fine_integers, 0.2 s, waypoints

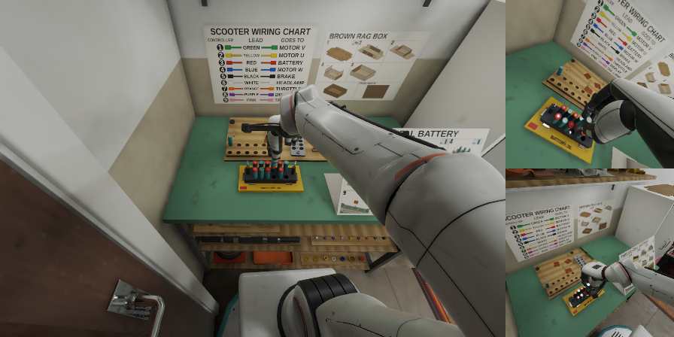R 499 51 157, 1 0 -100, 100 -5 1, 8, tips 21 52 176, 34 80 178, 8 82 178, -14 61 80, -31 59 73. Base. Camera 18 152 635, 66 -3 -75, -5 -100 0
49906,5115,15679,22788,21620,113,770,2124,5213,17614,3406,8048,17754,849,8178,17759,-1409,6114,7971,-3096,5916,7256,0,0,0

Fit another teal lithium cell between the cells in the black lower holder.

49564,4658,15473,22767,21644,-107,0,2189,6162,17311,3306,7648,17607,884,7783,17570,-1429,6157,7940,-3019,5862,7312,11,14,-1
